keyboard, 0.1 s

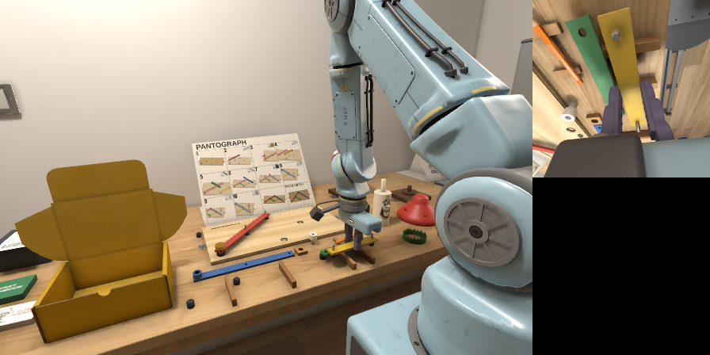R 196 351 586, 0 100 0, 39 0 -92, 21. Base. Camera 403, -1 29 96, 100 5 0

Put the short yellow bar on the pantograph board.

> a14 r4 w13 q4 x21
